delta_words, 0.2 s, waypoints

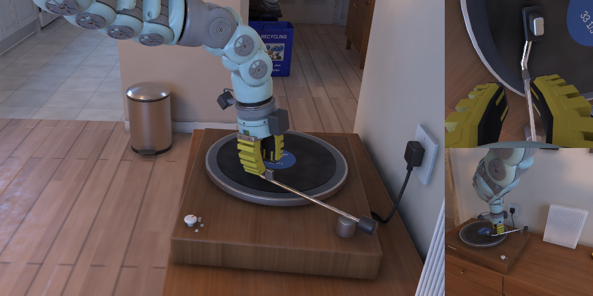R 81 425 726, 18 98 0, 65 -12 75, 24. Camera 1345, 1 48 88, 100 -1 0

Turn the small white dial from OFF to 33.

R left 37 up 1 near 27 tipleft 4 open 16
